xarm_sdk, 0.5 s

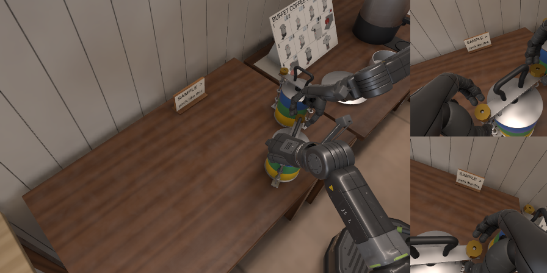R 614 94 188, 10 32 -94, 96 -30 0, 40, tips 15 18 125, 24 74 126, 6 74 126, -10 41 64, -22 40 57. L 590 240 189, -3 -34 -94, -100 7 0, 39, tips 14 -20 125, 24 -74 126, 7 -74 125, -10 -41 61, -21 -39 56. Base. Camera 507 728 883, 35 -47 -81, -81 -58 -1
right.set_servo_cartesian([613.6, 93.9, 188.5, -179.9, -19.2, 72.7])
right.set_gripper_position(356)
right.move_thumb(15.1, 18.5, 124.6)
right.move_index(23.7, 73.9, 125.7)
right.move_middle(6.3, 73.5, 125.5)
right.move_ring(-10.2, 40.6, 63.6)
right.move_little(-21.5, 39.6, 57.2)
left.set_servo_cartesian([589.6, 240.1, 189.0, 179.8, -20.0, -94.1])
left.set_gripper_position(341)
left.move_thumb(14.4, -20.3, 124.6)
left.move_index(23.6, -74.0, 125.5)
left.move_middle(6.8, -73.7, 125.1)
left.move_ring(-9.7, -41.0, 61.3)
left.move_little(-21.3, -39.2, 56.0)
base.move(0.0, 0.0, 0.0)

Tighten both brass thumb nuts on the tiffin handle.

right.set_servo_cartesian([615.5, 94.1, 189.1, -179.8, -20.1, 116.9])
right.set_gripper_position(343)
right.move_thumb(15.0, 20.0, 124.6)
right.move_index(23.6, 74.5, 125.7)
right.move_middle(6.5, 73.2, 125.7)
right.move_ring(-10.2, 40.6, 65.6)
right.move_little(-20.9, 38.7, 59.3)
left.set_servo_cartesian([587.9, 239.7, 189.4, 179.2, -19.7, -47.7])
left.set_gripper_position(345)
left.move_thumb(14.4, -20.3, 124.7)
left.move_middle(6.7, -73.2, 124.5)
left.move_ring(-9.7, -41.1, 65.3)
left.move_little(-21.4, -39.0, 59.2)
base.move(-0.1, -0.1, 0.0)
